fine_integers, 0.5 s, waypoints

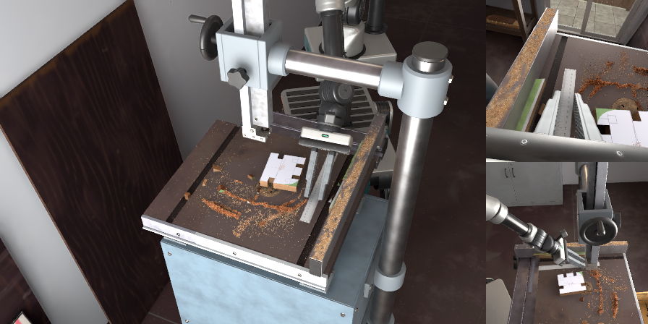R 636 -207 1017, 64 -31 -70, -44 -90 0, 25. Camera 1599 -406 2035, -74 2 -67, 9 99 -7
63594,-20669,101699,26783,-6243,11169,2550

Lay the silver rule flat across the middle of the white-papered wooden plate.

61368,-22124,105247,26873,-6205,11104,0
